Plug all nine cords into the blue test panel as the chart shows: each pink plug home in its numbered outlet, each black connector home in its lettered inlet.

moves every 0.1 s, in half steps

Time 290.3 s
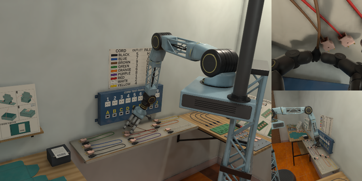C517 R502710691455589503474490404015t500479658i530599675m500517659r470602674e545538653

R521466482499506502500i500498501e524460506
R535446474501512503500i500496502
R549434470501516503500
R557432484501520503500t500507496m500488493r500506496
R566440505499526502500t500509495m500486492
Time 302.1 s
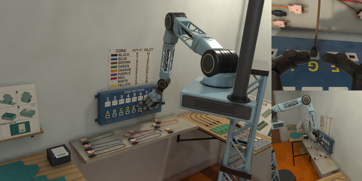C517 R537678713468588535422497437022t500475658i530606671m500520659r470608670e564506653

R536464431498490499500i500516488m500505501r500511492
R525480427498480499500i500511491r500512491
R505496437498470499500i500506495
R489506450498464499500r500505495
R483510456498462499500
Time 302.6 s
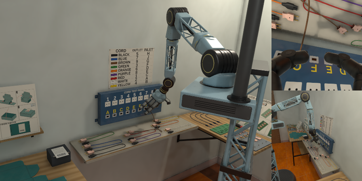C517 R541673696462588527437497423029t500472658i530621660m500525660r470622659e566499650

R482512458500462500500i500504497r500503497
R479510459500464500500r500503497
R477510460498464499500r500503497
R477510460498464499500r500503497
R479510459498464499500r500503497e508510507
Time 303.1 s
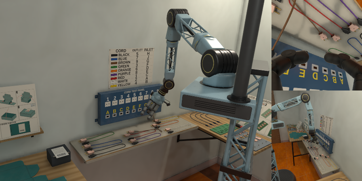C517 R534676684456589511470497405029t500472658i530625657m500525660r470619662e567500651

R479510459498462499500r500503497
R479510459500462500500
R479512459500464500500r500507494
R478516458498464499500
R478518458498464499500r500507494
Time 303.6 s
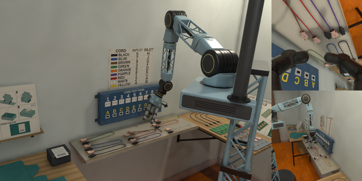C517 R529680672455589495504497400029t500472658i530625657m500525660r470623659e564503652

R477520460500464500500
R477522460500464500500
R478526458498464499500
R478528458498464499500
R478530461501464498500
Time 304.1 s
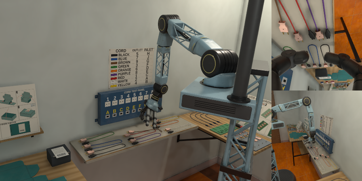C517 R523686661460589480538496408029t500472658i530625657m500525660r470625657e554510650

R478530458501462498500
R475532459501464498500
R475538459500464500500
R478546461500466500500
R484562471501474498500e470558500
